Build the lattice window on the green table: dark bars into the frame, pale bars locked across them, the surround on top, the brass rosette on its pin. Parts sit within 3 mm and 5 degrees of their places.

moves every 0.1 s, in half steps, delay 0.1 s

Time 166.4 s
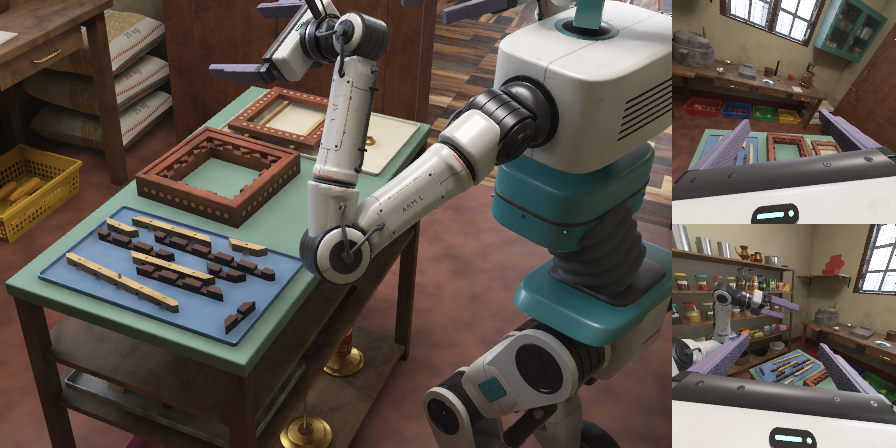C535 R539633602411511456457511589128e624676682 L462636571430529565551456574128e501682492

hold
B500500503
B500500509
B500500518
B500500528
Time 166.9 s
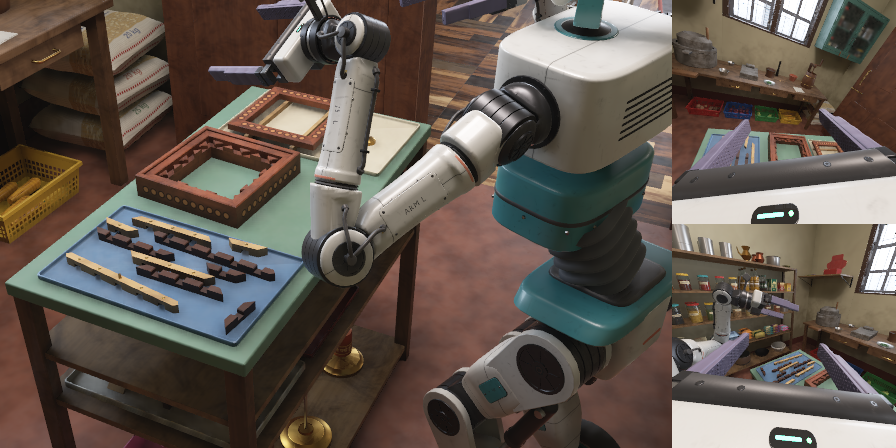C535 R538633600412511453454511588128e621676682 L462636567428529563549456576128e503682489

L499500497 B500500537
R499500497 B500500545
B500500553
L501500498 B500500559
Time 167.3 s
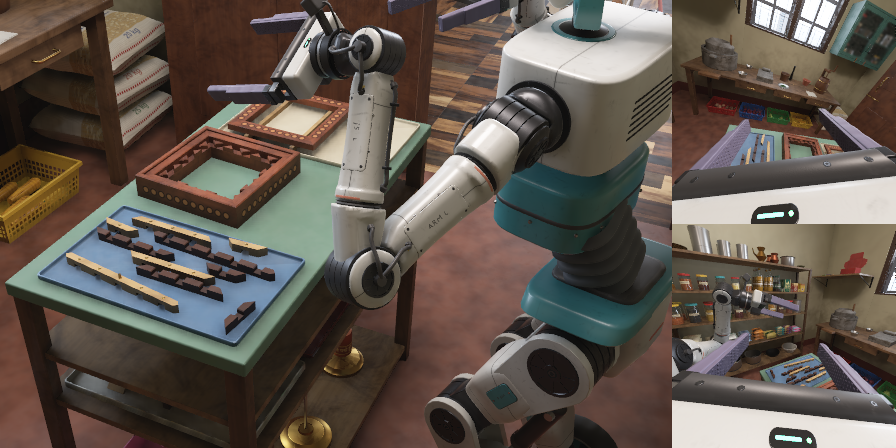C535 R533633589420511442443511581128e604676682 L463636546420529553538456581128e514682474

B500500565
B500500570
B500500574
B500500577
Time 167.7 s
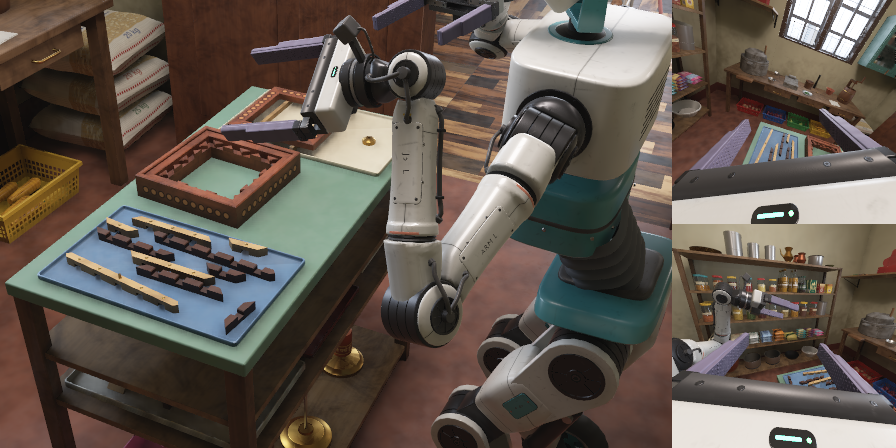C535 R529633571434511426427511567128e579676677 L470636514411529535520456588128e535682455

B500500579
L501500498 B500500579
B500500579
B500500578
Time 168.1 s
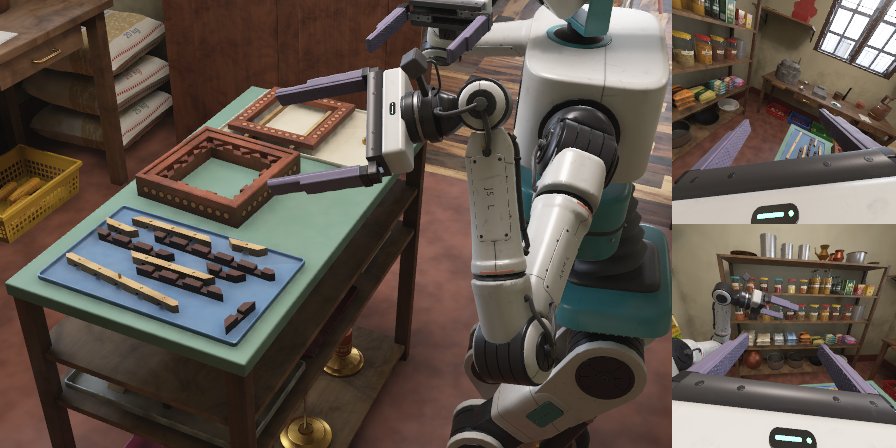C535 R530633550454511412413511547128e553676665 L486636481405529512498456590128e564682439

B500500575
B500500571
L499500502 B500500567
B500500561
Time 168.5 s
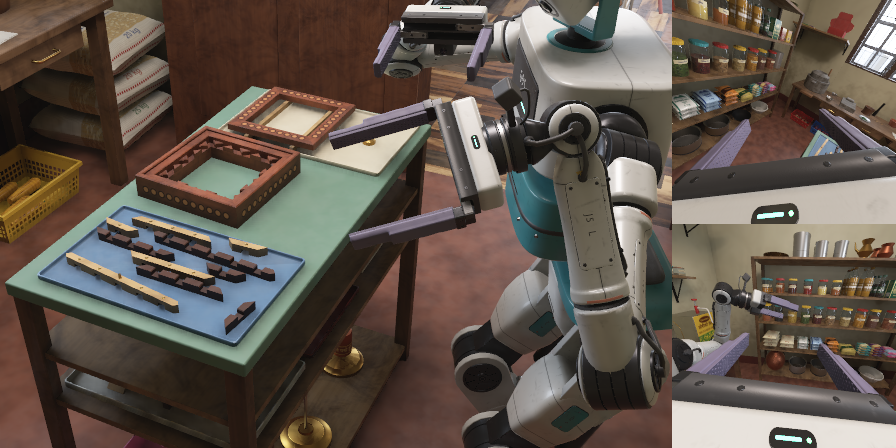C535 R534633532475511404404511527128e531676649 L507636454405529491478456587128e592682431

B500500555
B500500547
B500500539
L497500501 B500500531
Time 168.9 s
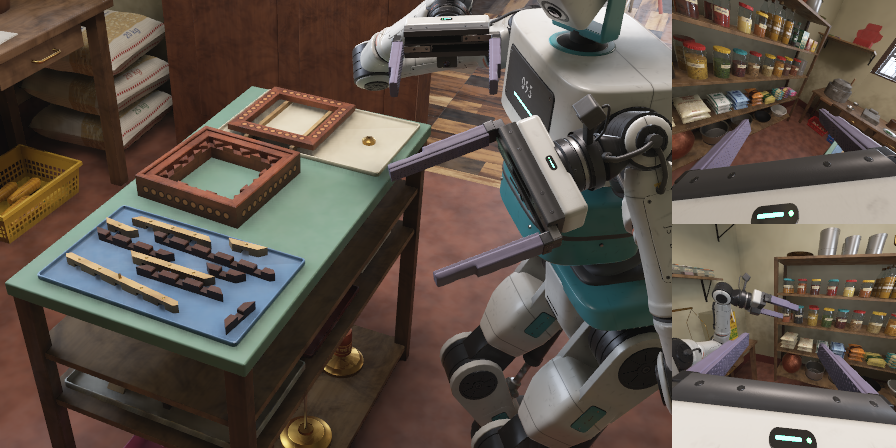C535 R540633520489511401401511512128e519675636 L525636440407529477466456583128e612682429

R499500502 B500500523
B500500513
R499500502 L497500501 B501500507
B508500513
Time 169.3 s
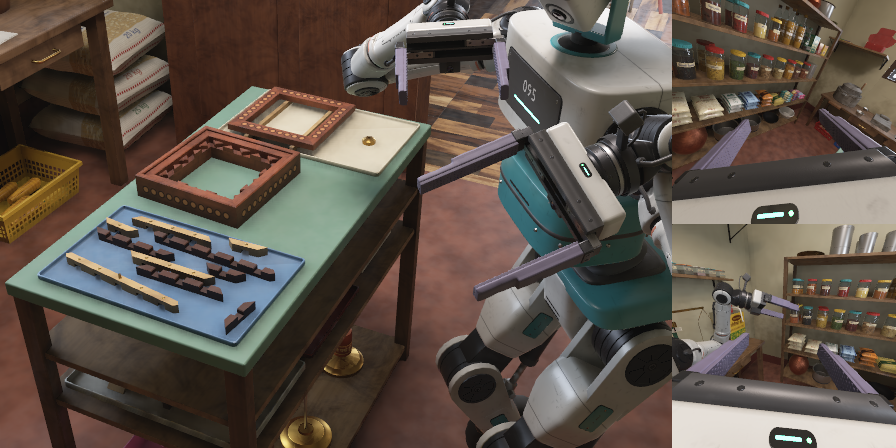C535 R542633517494511401401511507128e516676631 L530636436409529472461456581128e619682429

B520500530
R497502497 L499502497 B530501547
L500504496 B535502557
B536502558
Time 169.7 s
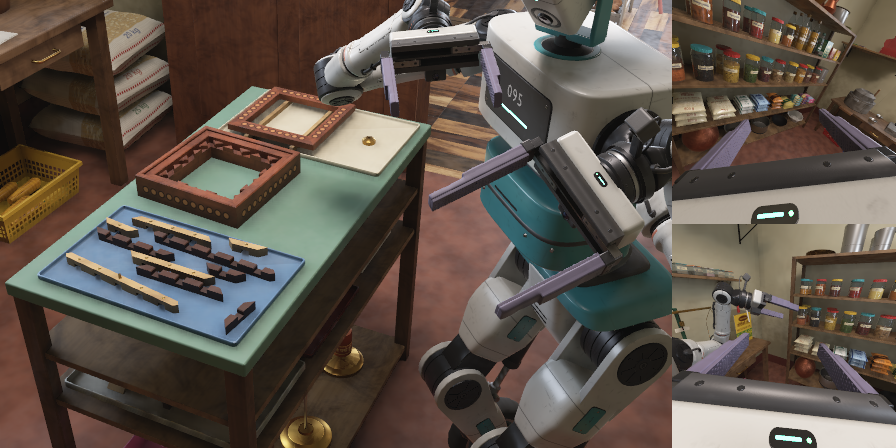C535 R537633505507511401401511495128e497676615 L536636423413529461451456576128e625682428

B532502551
B523501537
B511500518
R503498503 L501498503
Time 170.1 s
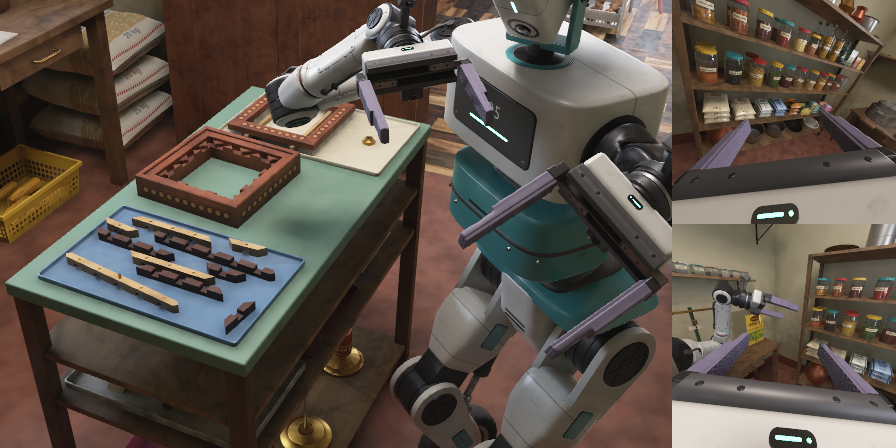C535 R534633493518511402402511483128e481676598 L543636411418530451443456569128e630682427

L498496504
hold
hold
hold
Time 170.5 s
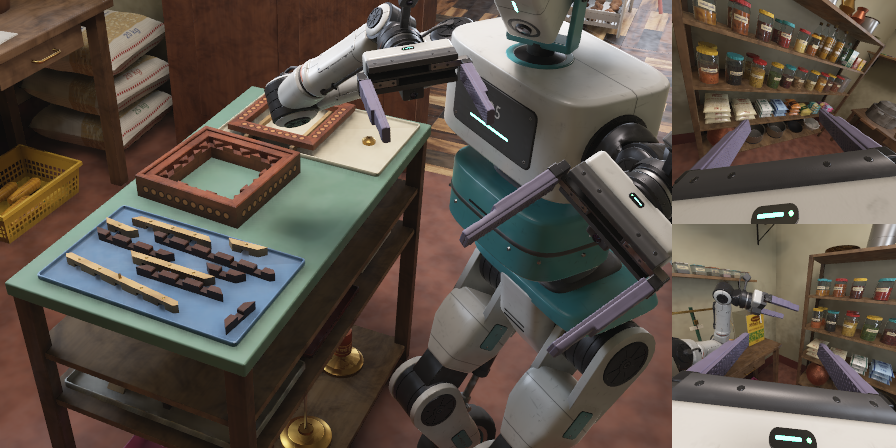C535 R534633494518511402402511483128e482676599 L543636412418529451443456570128e630682427

hold
R498502499
R489514495506504496500
R464542487517514490500e496490509
R432580480531526483500e494482519
R399616483544538477500e492476525
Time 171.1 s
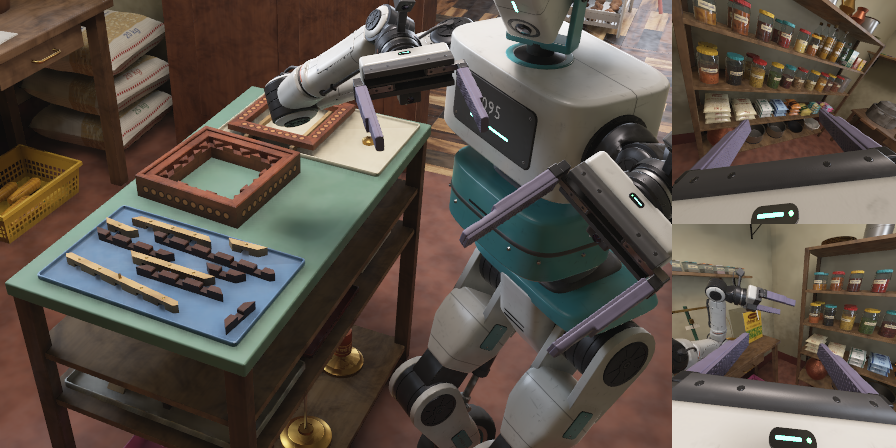C535 R529640492512519403402517492128e481674601 L543636412418529451443456570128e630682427

R366644500554554471500e491470531
R335664530557572468500e492464540
R314670569556588470500e492462544
R302664614553600472500e495460542
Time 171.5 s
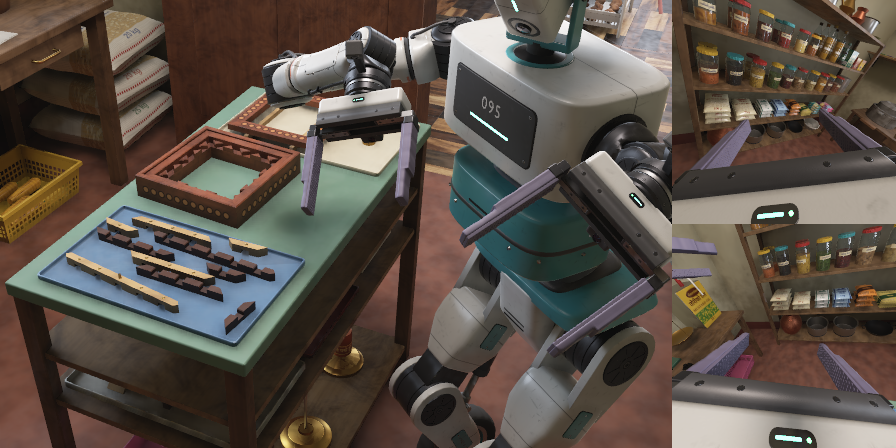C535 R497673495479557420417532545128e480667609 L543636412418529451443456570128e630682427

R304644656548608479500e498462545
R319616691541612489500e502464542
R347586707535610500500e503464545
R378556705529600508500e505472535
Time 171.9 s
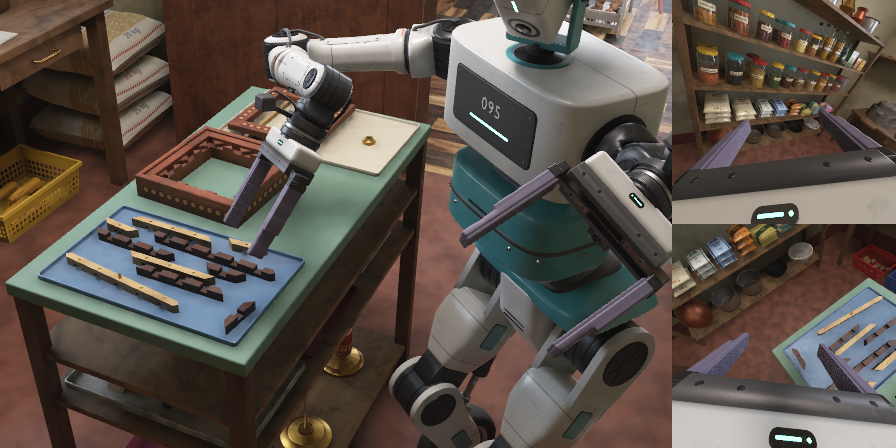C535 R456702531445580478484515597128e480660620 L542636412418529451443456570128e630682427

R413530685525584513500e506478533
R443512650519566512500e505482524
R467502603512546512500e504488517
R486500555508524508500e501494503
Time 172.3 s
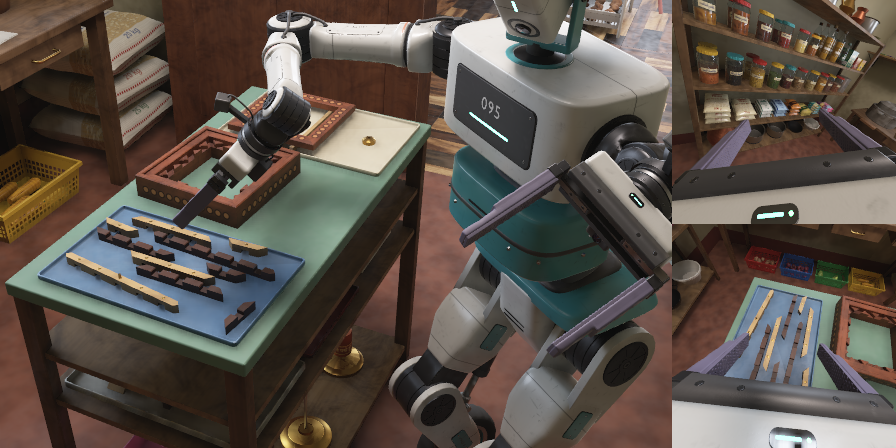C535 R439708568439575526540501591128e481656627 L542636412418529451443456570128e630682427

R495500517
hold
R501498498500500500500
hold
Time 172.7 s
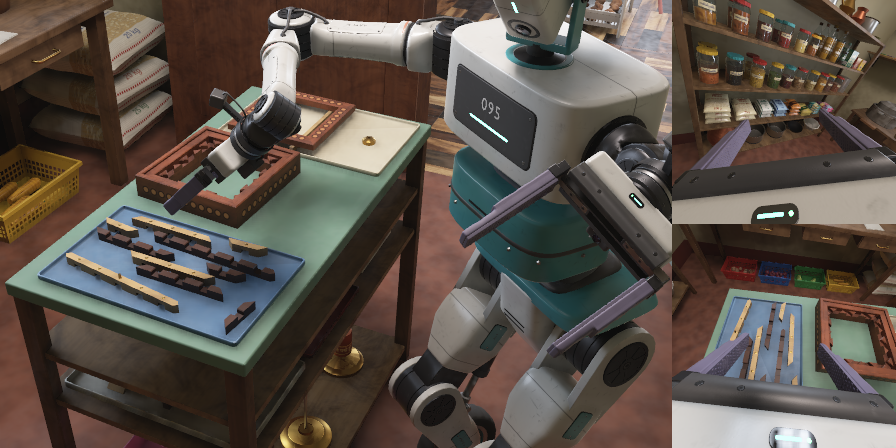C535 R438708573440573531546500589128e481655627 L542636412418529451443456570128e630682427

R501504498500500500460
R501516498500500500460e499494497
R501534498500500500460e498492495
R501554498500500500460
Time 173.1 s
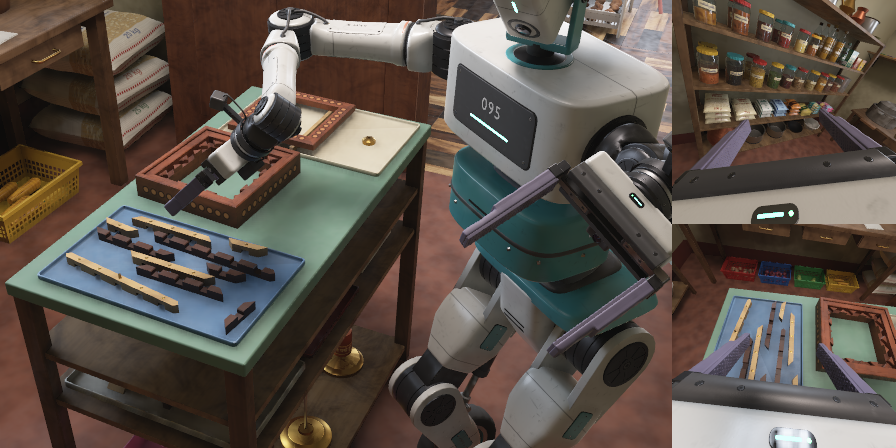C535 R438711573440573532547500588103e481655626 L542636412418529451443456570128e630682427

R502570501500500500460
R502576501500500500460
R500572500500500500460
R501552498500498500468
